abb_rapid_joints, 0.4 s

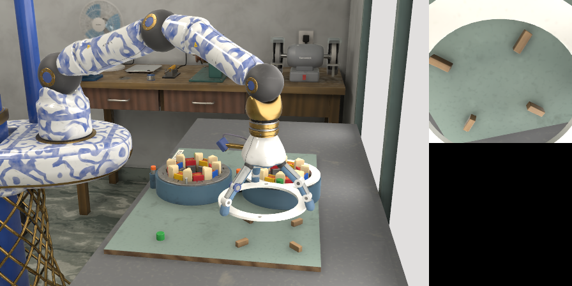R joints 23 64 -34 53 33 71 -86, 552 -381 78, 1 0 -100, 84 55 1, 142, tips 0 -99 135, 85 49 136, -85 50 135. Torso joints 524. Base. Camera 421 -1359 528, 3 95 -31, 100 -4 -1
MoveAbsJ [23.5,63.7,-34.5,53.3,33.1,70.7,-85.6], vmax, fine, tool0;
g_MoveTo 142.1;
Set_thumb [0.0,-98.6,135.4];
Set_index [84.9,49.1,136.0];
Set_middle [-85.2,49.7,135.3];
Set_torso [524.2];
Set_base [0.0,0.0,0.0];

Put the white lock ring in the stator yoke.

MoveAbsJ [10.1,44.3,-36.7,86.7,29.7,58.8,-87.7], vmax, fine, tool0;
Set_thumb [0.0,-91.1,139.4];
Set_index [75.7,43.6,141.6];
Set_middle [-76.1,43.8,140.9];
